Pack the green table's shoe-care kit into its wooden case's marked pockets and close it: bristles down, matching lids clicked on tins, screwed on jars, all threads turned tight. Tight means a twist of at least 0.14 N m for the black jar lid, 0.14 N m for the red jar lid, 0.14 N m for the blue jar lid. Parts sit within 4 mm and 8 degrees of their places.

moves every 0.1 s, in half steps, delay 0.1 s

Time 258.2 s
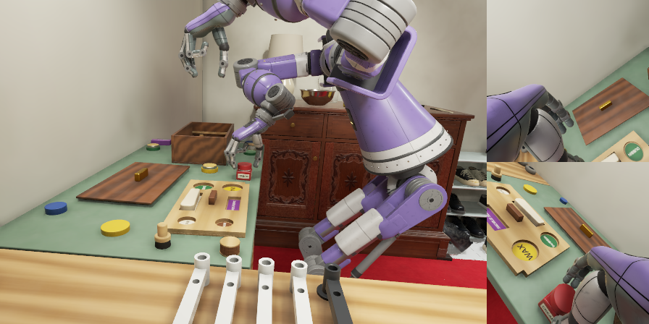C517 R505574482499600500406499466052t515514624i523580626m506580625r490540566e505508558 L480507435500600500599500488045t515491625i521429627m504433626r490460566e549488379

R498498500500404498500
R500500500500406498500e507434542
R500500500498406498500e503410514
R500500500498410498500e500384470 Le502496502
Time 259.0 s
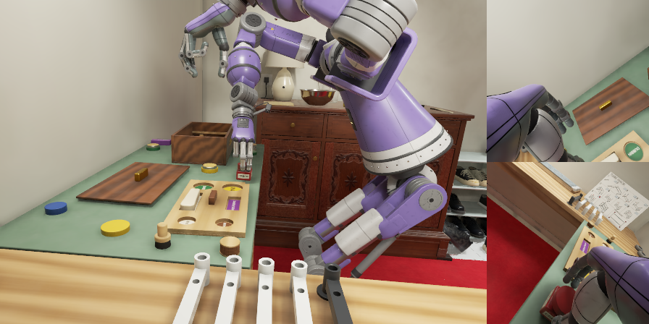C517 R505574482500600499504499400052t515514624i523580626m506580625r490540566e507471556 L480507435500600500599500488045t515491625i521429627m504433626r490460566e549487379

R498498500502434500500e507490443
R500500504502420500500e497516464
R500502502502408500500e490536473
R502502500502404500500e486548479
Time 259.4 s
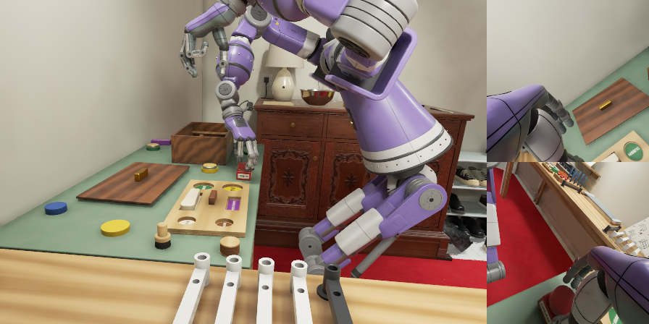C517 R505573482500600498553499415052t515514624i523580626m506580625r490540566e509465541 L480507436500600500599500488045t515491625i521429627m504433626r490460566e549487379

R502502500502404502500e484558481
R500500500502406502500e487562483
R500500500500406500500e488568479
R500500500500406500500e494568472 Le500500500
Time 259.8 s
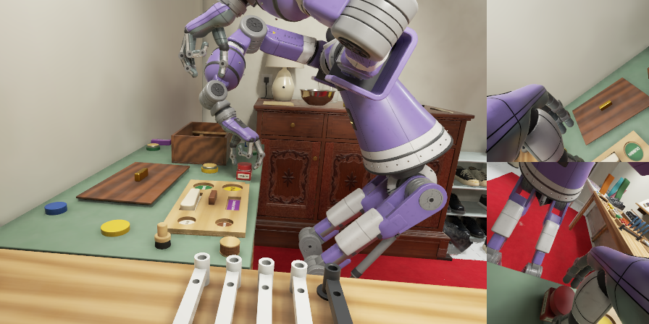C517 R505573482500600500595500468052t515514624i523580626m506580625r490540566e506477537 L480507435500600500599500488045t515491625i521429627m504433626r490460566e549487379

R502500500500414500500e498560472
R502500500500434500500e500546478
R502500498500458500500e501532486
R500500498500482500500
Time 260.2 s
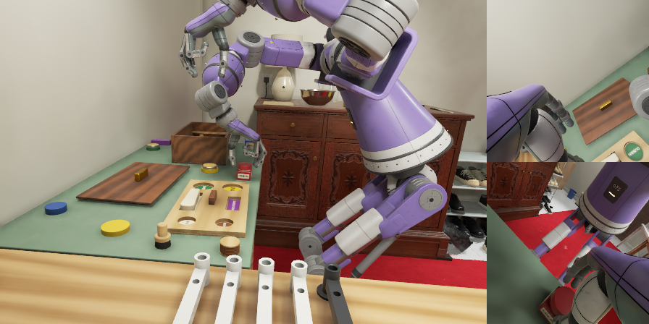C517 R505573483500600500597500523052t515514624i523580626m506580625r490540566e505489532 L480507435500600500599500488045t515491625i521429627m504433626r490460566e549487379

hold
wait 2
R502500500500498500500t500505500i500495500m500496500
Re498508502
Rt500505500i500495500m500496500
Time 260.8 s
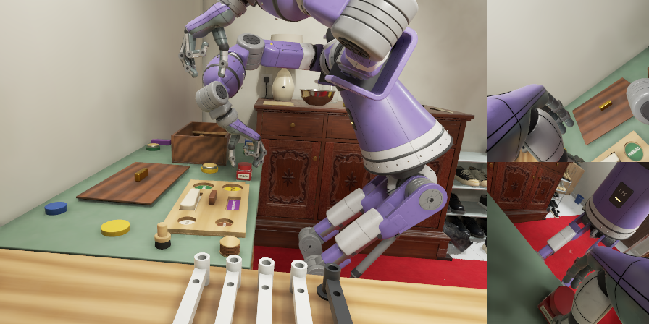C517 R505573482500600500596500527050t515514624i523579626m506579625r490540566e505491531 L480507435500600500599500488045t515491625i521429627m504433626r490460566e549487379

R500502498500502500500t500504500i500494500m500496501e499512508
R500500500t500504500m500496501e498508504
Rt500504500i500494500m500495500e498508504
Rt500499500i500500499m500494500
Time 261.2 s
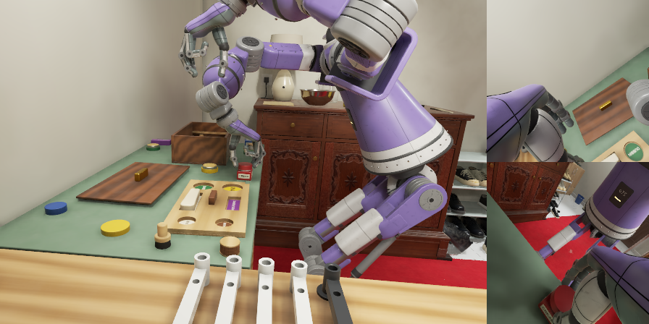C517 R505573482500600500596500527039t515519624i523573626m506574626r490540566e505493532 L480507435500600500599500488045t515491625i521429627m504433626r490460566e549487379

R500502500t500504499i500497499m500498499
R500504500t501512498i500495499m500496498r500500498
R500508500500502500500t501518497i499492499m500495498r500500497e498516504
R500506500500520500500t501516497
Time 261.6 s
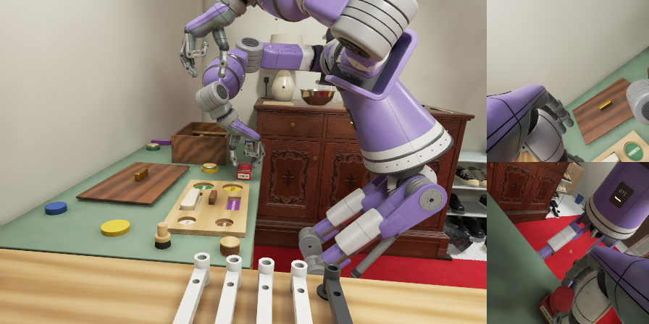C517 R505573482500600500596500527037t515519624i524571625m506572625r490540565e505494533 L480507435500600500599500488045t515491625i521429627m504433626r490460566e549487379

R502504500500540500500t501517496i499492498m500493498r500500497
R500506500500566500500t502518496i499491498m500492498r500500497
R500506498500584500500
R498504498498596500500r500501497
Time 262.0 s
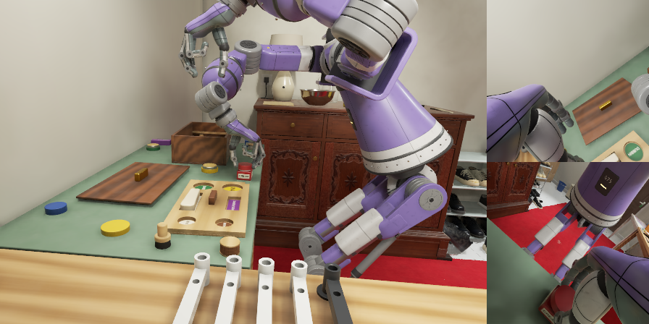C517 R505574482500600500600500501036t514520624i524570625m507572625r490540562e504495539 L480507435500600500599500488045t515491625i521429627m504433626r490460566e549487379

R498506500498598500500e499478580
R498506500498600498500
R498506500500598500500r500501497
R498506500500598500500
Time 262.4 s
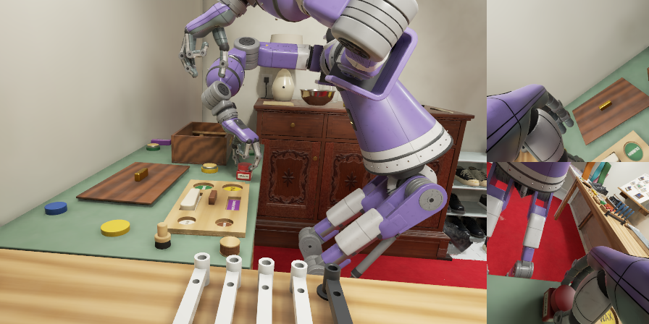C517 R505574482500600500578500437036t515520624i524570625m507572625r490541559e504490555 L480507435500600500599500488045t515491625i521429627m504433626r490460566e549487379

R498506500500598500500
R500506498498600498500
R500506498498598498500
R500504500498596498500e528414403
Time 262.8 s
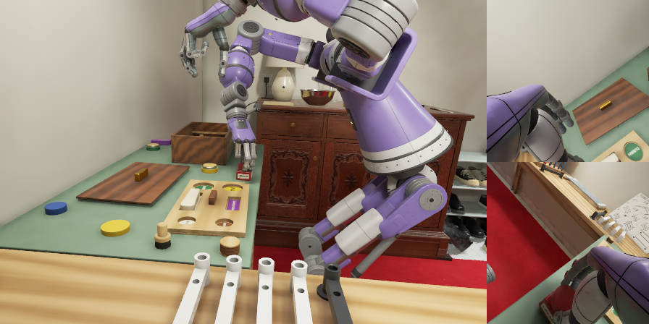C517 R505574481500600500519500402036t515520624i524570625m507571625r490542556e506475557 L480507436500600500599500488045t515491625i521429627m504433626r490460566e549487379

R496506502500598500500e525446412
R494506504502600502500e515478435
R495506506502598502500e503508458
R497508506502596500500e488534481
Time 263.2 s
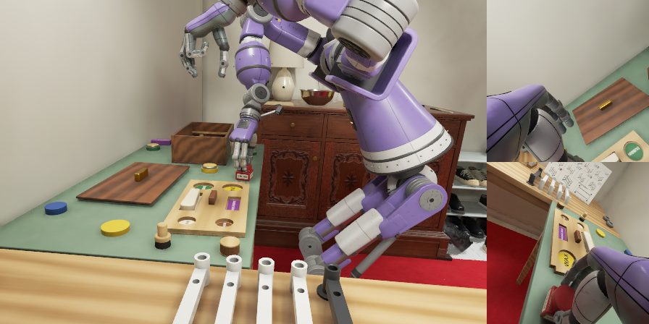C517 R505574481500600498451499413036t515520624i524570625m507572625r490542556e511462541 L480507435500600500599500488045t515491625i521429627m504433626r490460566e549487379

R500508504502598500500e476562498
R500508504502596500500e469590509
R502508504502600498500e467616511
R502508504502598498500t504517496r500501499e476628502
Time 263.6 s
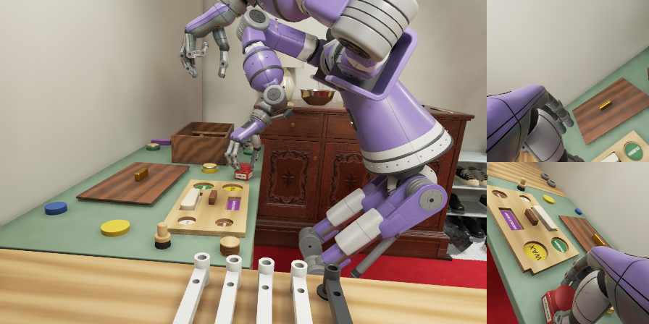C517 R504574481499600498407498464035t514521624i524570625m507572625r490542556e507473540 L480507435500600500599500488045t515491625i521429627m504433626r490460566e549487379

R502508504502598498500e488642495
R502508504502596498500e503648488
R504508504502594498500e517646483
R504506504502580498500e522614478
